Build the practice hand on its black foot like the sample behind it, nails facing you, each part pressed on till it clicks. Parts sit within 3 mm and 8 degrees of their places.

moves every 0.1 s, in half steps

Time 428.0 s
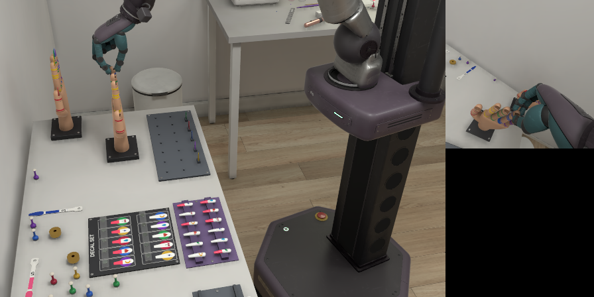C536 R432656550498600501401498484006t514536625i524557626m506556625r490543556l478542551e539569544

hold
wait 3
Rt502512496i498492497m500496498
hold
hold
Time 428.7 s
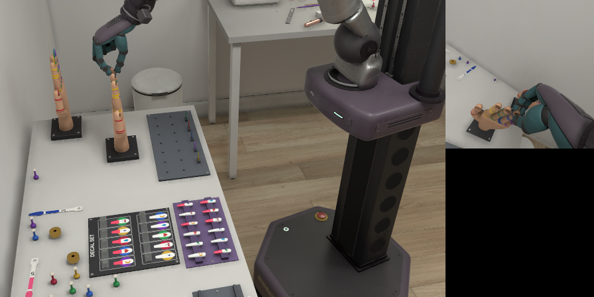C536 R432657550498600501401498484006t514536625i524557626m506556625r490543556l478542551e539569544

Ri498493497r500499501
hold
Rr500499501
Rr500499500
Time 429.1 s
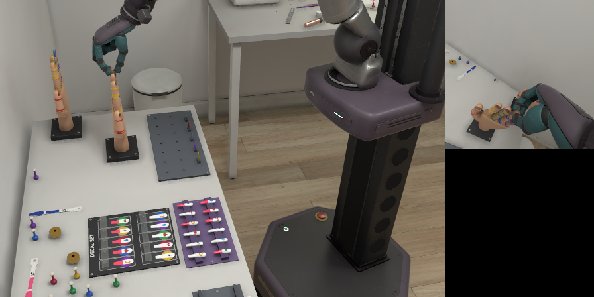C536 R432657550498600501401498484006t514536624i524557625m506556625r490541556l478542551e539569544

hold
Rr500499500
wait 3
R503500500500500503500
R504504501500500507500
hold
hold
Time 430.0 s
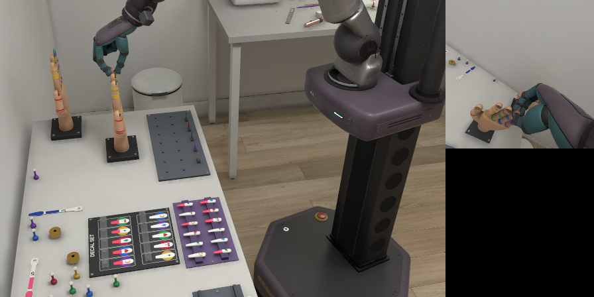C536 R432657550496600501401496484006t514536624i524557625m506556625r490541557l478542551e540568545

R503500502502500501500
hold
hold
R502498501
hold
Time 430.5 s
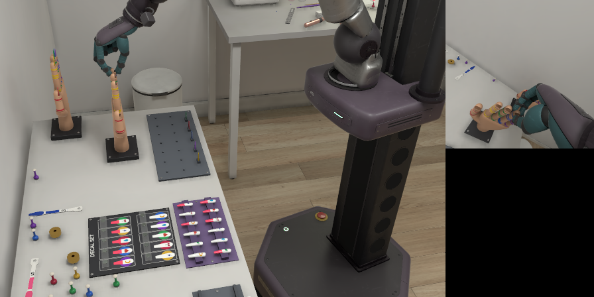C536 R433657550495600501401495484006t514536624i524557625m506556625r490541557l478542551e540568545

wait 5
R500500500
hold
R500504500
R502504501
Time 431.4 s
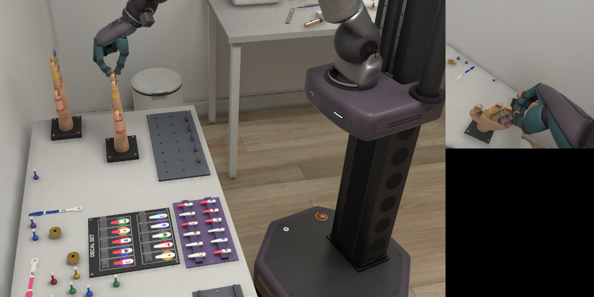C536 R432658550495600501401495484006t514536624i524557625m506556625r490541557l478542551e540568545

R502506501
R502506501
Re496504495
hold
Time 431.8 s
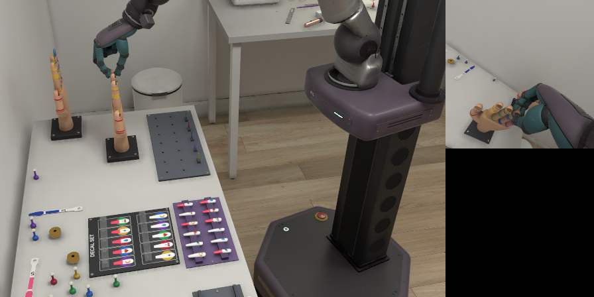C536 R432659550495600501401495484006t514536624i524557625m506556625r490541557l478542551e540569545

hold
hold
R503508502t501505499i499498500m500499500r500500509l501497509
R504514501t502514496i498494498m500495498r500500507l501498507
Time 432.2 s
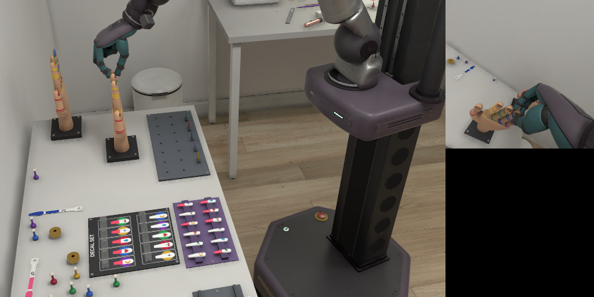C536 R432659550495600501401495484006t514536624i524558625m506556625r490540558l479540552e539569544

R506522502t503523491i497489496m500490495r500501503l500499503
R507528500t503526489i497486494m500488494r500500497l500501498
R506526502r500500497
R506522502r500500497l501501498
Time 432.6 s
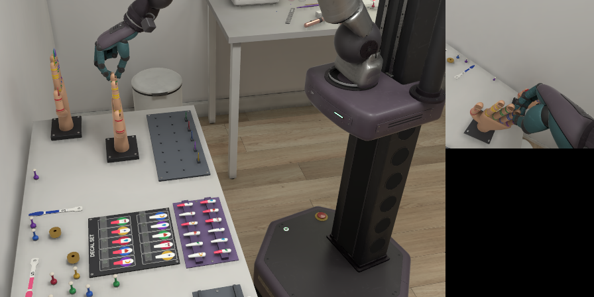C536 R432660550494600502401494484005t515537624i524558625m507556625r490540561l479540555e539569545

Rr500500497l501501498
hold
Ri497487495r500501498l500500498
hold
hold
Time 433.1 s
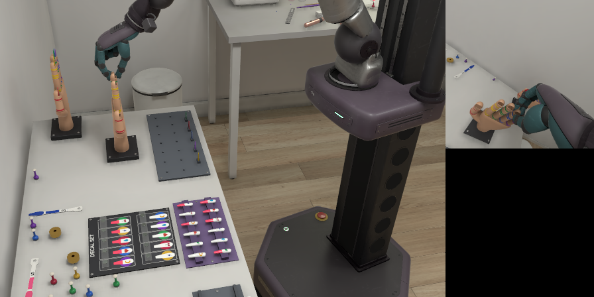C536 R433661550494600502401494484005t515537624i524558625m507556625r490541557l479541552e539569545

R503514500r499501499l500501499
R501506498
R501502498
R501500498t503525489r500501499
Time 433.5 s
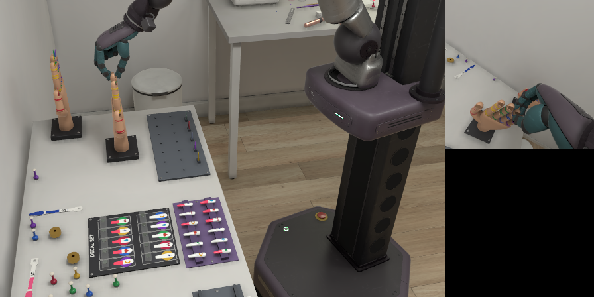C536 R433660550495600502401495484005t515537624i524558625m507556625r490542557l478542551e539569545

hold
R503500500
hold
hold
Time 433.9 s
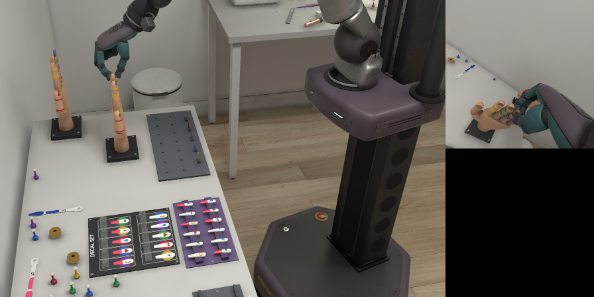C536 R433660550495600502401495484005t515538624i524558626m507556625r490543556l478542551e539569544

Rt501513496i499493498m499494497
Rt499500500i500499500m500499500
Rt500498500i500502500m500502500
Rt500496500i499504500m500504500
Rt500495500i500506500m500507500r500499502l500499501
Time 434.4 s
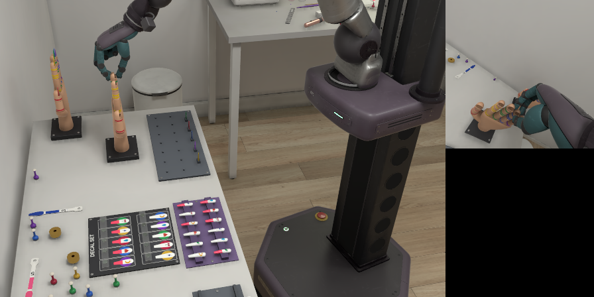C536 R433660550495600501401495484010t515535624i524561626m507558625r490543556l478542551e539569544

Rt500494500i499506500m500507500r500497503l500499504
Rt500497500i500502500m500504500r500498506l500499503
Ri500499500m500501500r500499504l501499506
Rr500500503
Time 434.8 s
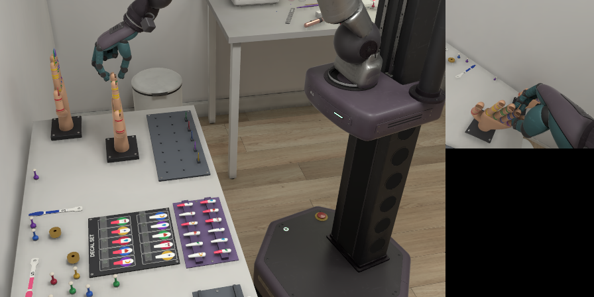C536 R433661550495600501401495484020t515530624i524565626m507565625r490540561l478540555e539569545

Rr500500502
Rr500500502l500500502
Rr500500502
Rm499499500r500500502
Rr500500502
R502496501
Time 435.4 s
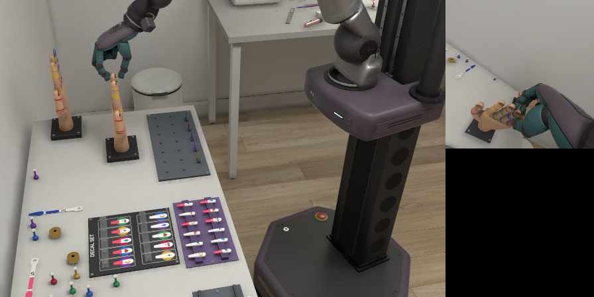C536 R433660550495600501401495484019t515530624i524564626m506564625r490540565l479540559e539569545

R502486501l500499500
R502472501
R502456501
R502448501
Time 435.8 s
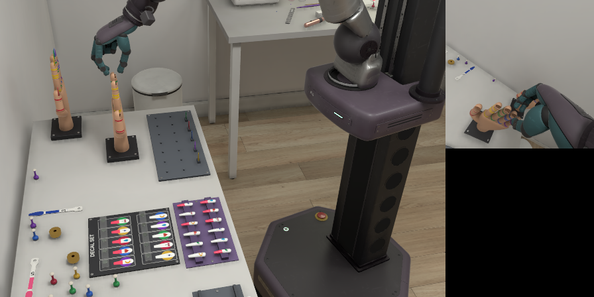C536 R433655550495600501401495484019t515530624i524564626m506563625r490540566l478539559e541568544

R502460501
hold
R502492501
hold
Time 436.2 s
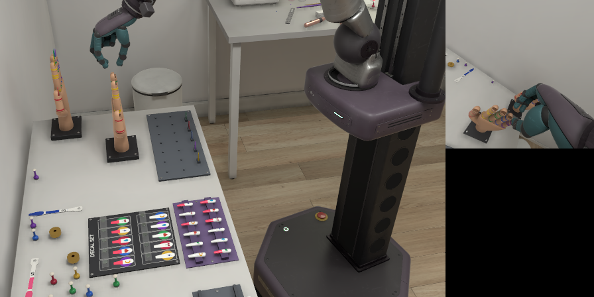C536 R433652550495600501401495484019t515530624i524564626m506563625r490540566l478539559e542567544

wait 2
Rt500499500i499502500
Rt500490502i499513502m500492494
Rt500475502i497527502m499482477
Rt500465500i494535499m500482462
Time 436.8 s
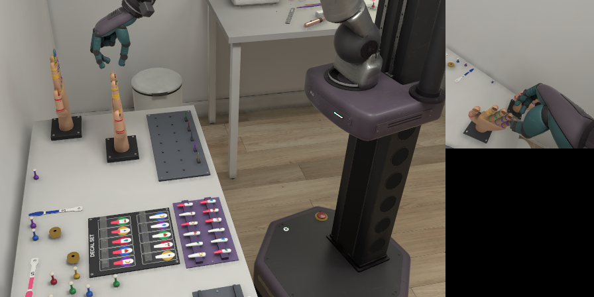C536 R433652550495600501401495484031t514520626i523577628m506554617r490540566l478539559e542567544

Rt501468497i495529496m500491461
Ri494516496m501497476
hold
Rt500497499m500499494
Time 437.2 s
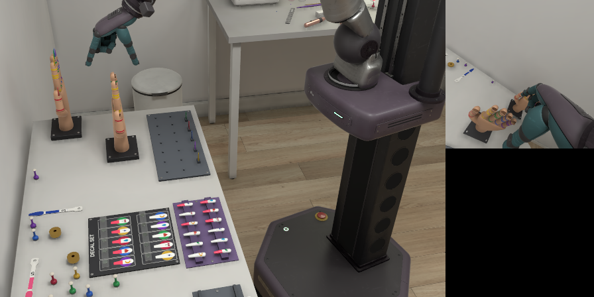C536 R433652550495600501401495484070t515489623i516605624m506543578r490540566l478539559e542567544

hold
hold
hold
R509494504502500501500t500513502i500487502
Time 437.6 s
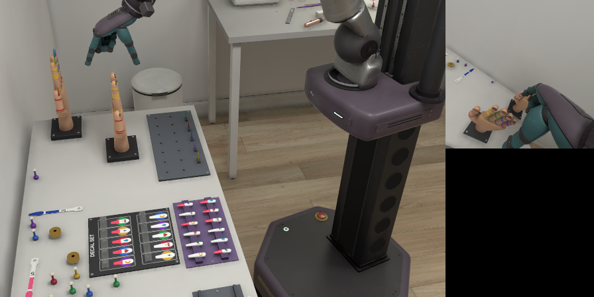C536 R433652550495600501401495484071t515488623i515605624m506543574r490540566l478539559e542567544

R518492509503500502500t500516502i500483502
R537498515509500504500t500514501i500485501
R552510521516498505500t500510500i500489500
R571526528522498507500t500509500i500489500
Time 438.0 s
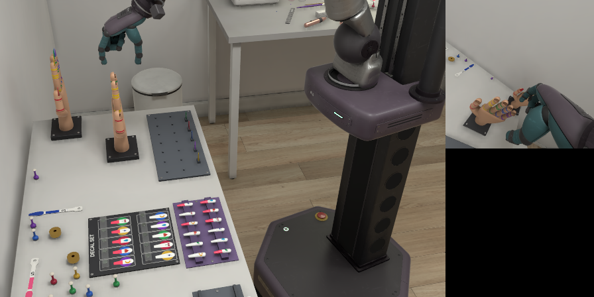C536 R439652553493599508402494483043t515506625i515586626m506543574r490540566l478539559e547565544

R585538536528498509500t500511500i500489500
R595546540530500510500t500510500i500489500
R599548541532498511500t500508500i500488500
R601550542532500511500t500508500i500487500
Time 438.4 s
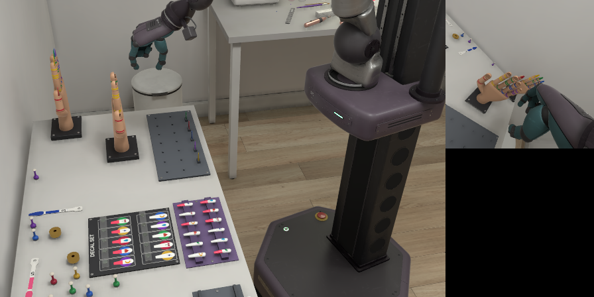C536 R455660560486596525402491481025t515517625i515571626m506543574r490540566l478539559e557560544

R601552542532500511500t500509500i500488500
R599554541532500511500t500511499i500493499
R595562540530500510500t500509499e516502475
R583580536527500507500t500506498i501492498e479512477
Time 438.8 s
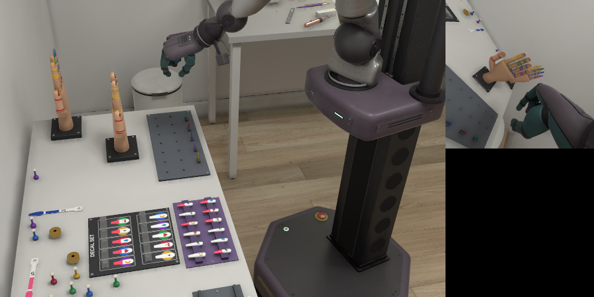C536 R471670567480588542403488479009t515529624i516562625m506543574r490540566l478539559e564559540

R565600530522500507500t500503500i500499500
R540616520t500502501
R520624510506500502500
R508616503t500504499i500496499
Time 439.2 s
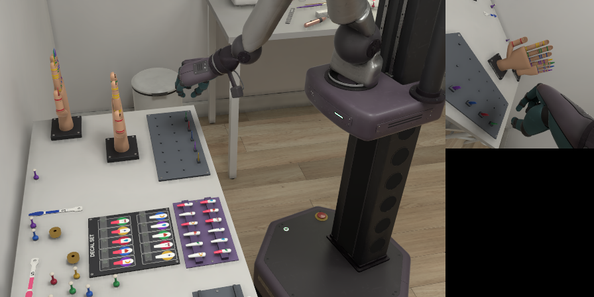C536 R478689571478584550403488478005t515531625i516560625m506543574r490540566l478539559e549566535

R504600501t501514495i502486495m501500497r500500498l501501498
R503574500t500501500i500501501m500501500r500500501l501500500
R502552501t499497501i499506502r500500501
R502530501m500500502r500500501
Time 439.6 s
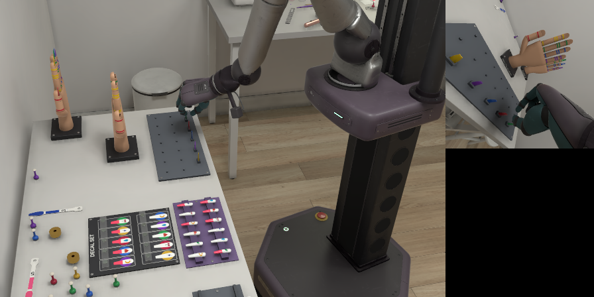C536 R478702571478584550403488478002t515534624i516559625m506544574r490540566l479539559e535577531

hold
hold
hold
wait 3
R500506500
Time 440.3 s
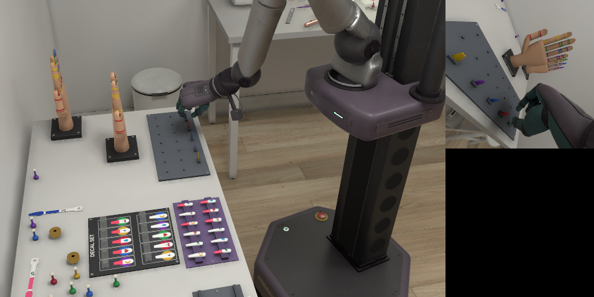C536 R478703571478584549403488478004t515533624i516560625m506544575r490540566l479539559e533579530

R500512500
R500522500
R500526500
R502524501
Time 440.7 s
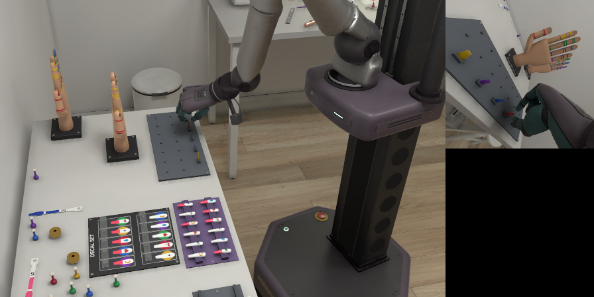C536 R478707570478584549403488478004t515533624i516560625m506544575r490540566l479539559e530582529

R502518501
hold
R502504501
hold
hold
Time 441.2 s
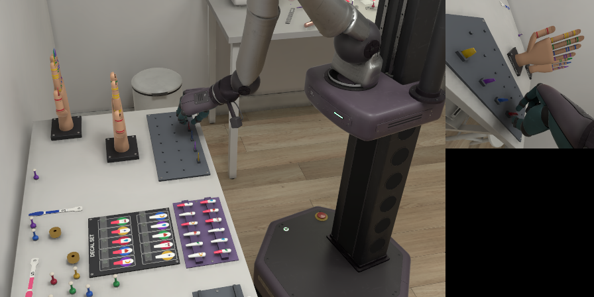C536 R478709571478584549403488478004t515533624i516560625m506544575r490540566l479539559e528584529

Rt500505500i500495500
hold
Ri500495500
Rt500504500i501495500
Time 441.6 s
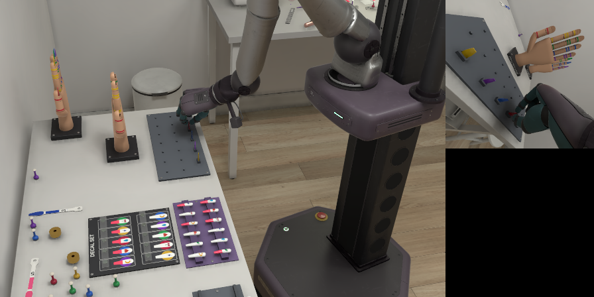C536 R478709571478584549403488478000t515538624i516556626m506543574r490540566l479539559e528584529

Rt500504500i501495500
Rt500504500
Rt500501500
Rt501505498i501493497m500500499r500500499
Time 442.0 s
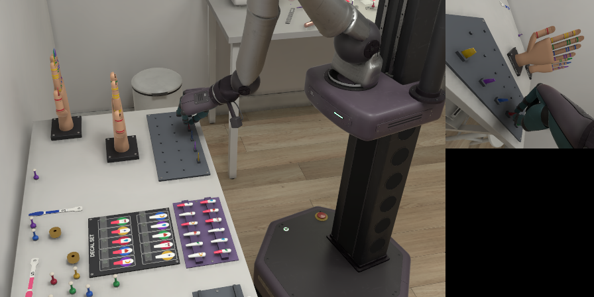C536 R478709571478584549403488478000t515539625i517553626m506543574r490540566l479539559e528584529

Rt501509497i501489496m500500497r500500497l500500498
Rt502512495i502488495
Ri502489496m500500497r500500497l501500497
Rm500500497r500500497l501501497
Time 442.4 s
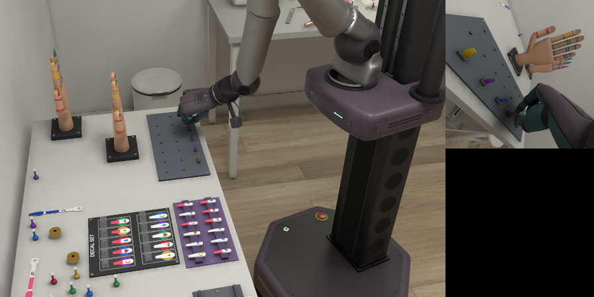C536 R478709571478584549403488478000t515540624i517552626m506543571r490540563l479539557e528584529

Ri502489496m500500497r500500497
R502494501m500500497r500500497l500500498
R502488501m500500497r500500497l500500498
R502482501
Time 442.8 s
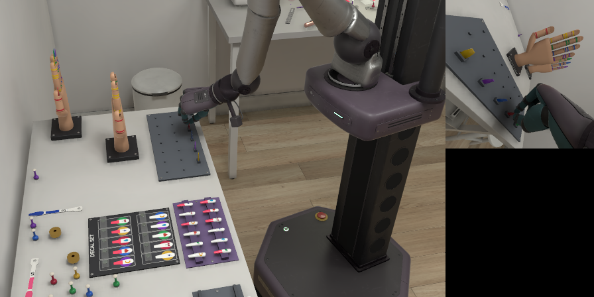C536 R478708571478584549403488478000t515540624i517552626m506544567r490540559l479539554e529583529

R500478500m500500497r500501498l500501498
R492474491500502500500
R480466480
R467456468500504500500m500501498r499501499l500501499
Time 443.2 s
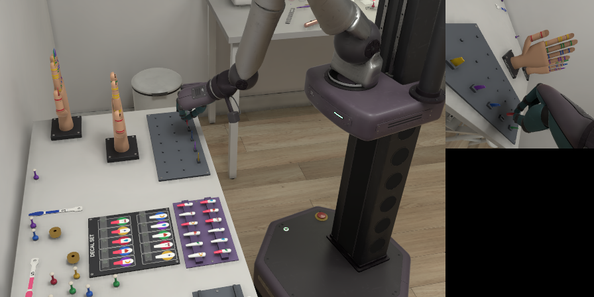C536 R476703568479584550403488479000t515540624i517552626m506544565r490541558l479540552e533580529

R456444458500504500500
R445432447500506500500
R439424438500506500500m500501499r500501499l500501499
R435420433500506500500
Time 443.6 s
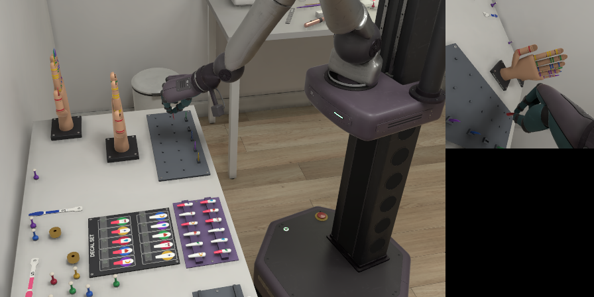C536 R466692559481584551402488483000t515540624i517552626m506545563r490542557l478542551e544575522

R432416430500506500500
R432416430500506500500
R432414427499506502500
R430412426
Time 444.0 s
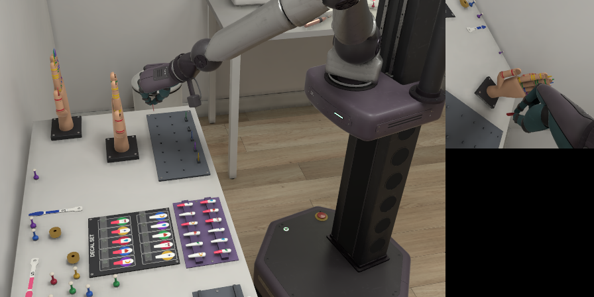C536 R454677547483584551402488486000t515540624i517552626m506545562r490542556l478542551e556584502

R430410426500506503500
R432416430502506501500
R436430435502506501500
R446468448500506500500
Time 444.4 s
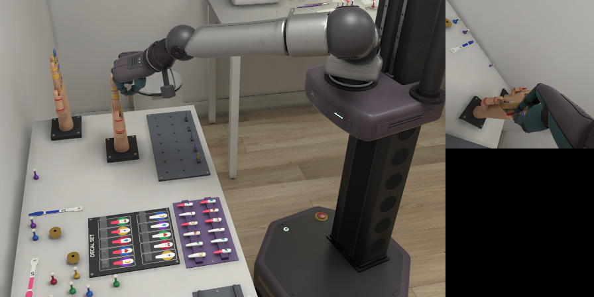C536 R442664534484584552401487489000t515540624i517552626m506545562r490542556l478542551e560603487

R460506463
R477530481
R490534493
R499524502
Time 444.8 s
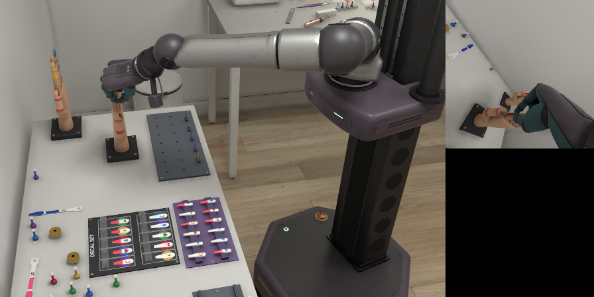C536 R438668530485584552401488491000t515540624i517552626m506545562r490542556l478542551e557611485

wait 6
R500498503
hold
hold
hold
hold
hold
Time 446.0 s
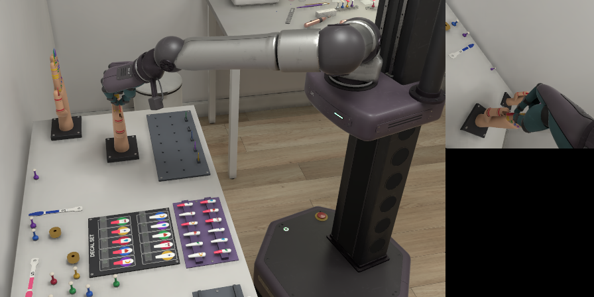C536 R438669531485584552401488491000t515540624i517552626m506545562r490542556l478542551e557611485

R500502503498504509500t503511497r500501499
R500506503498506516500
R502510504
R500510503
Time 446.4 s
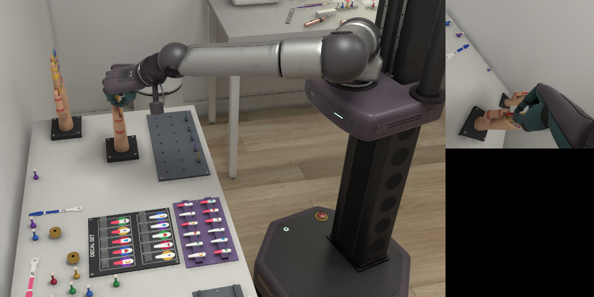C536 R438670531480583552402481493000t516540624i517552626m506545562r490543556l478542551e558614483

R498508503
R496506502
R496506502
R499508502
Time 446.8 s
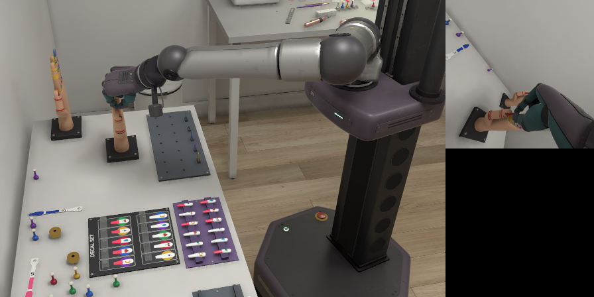C536 R437671531480583552402481493000t516540624i517552626m506545562r490543556l478542551e558615483

R500508503
R503508502
hold
hold
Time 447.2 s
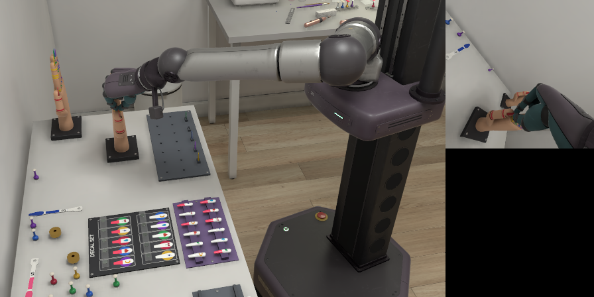C536 R437673530480583552402481493000t516540624i517552626m506545562r490543556l478542551e557616483

hold
hold
R502504504t504518492i503481491m500499501r500500501l500499501
R502508504t505528486i505471485
R504516505t505529485i506470484
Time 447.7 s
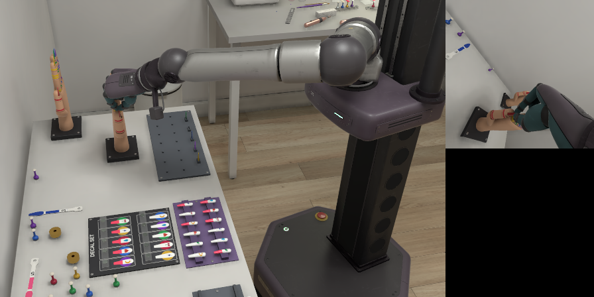C536 R438673530480583552402480493000t515541624i517552626m506544563r490543556l478541551e558616483

R504524505l501500500
R505526506t507528486r500500499
R504526505i507469483m500501499
R504526505t505527487
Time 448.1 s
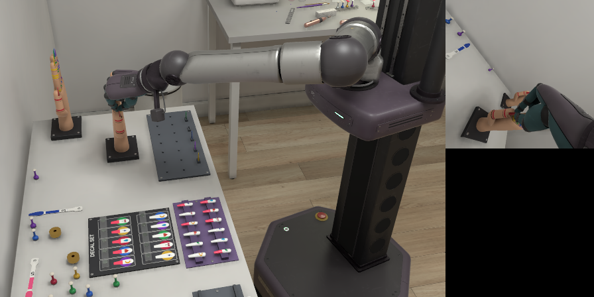C536 R438674531479583552402479493000t513543623i516553626m506545563r490543556l478541551e558616482

hold
hold
R502514504t505522490i505473486l500501500
R502506504t505518492i505476489
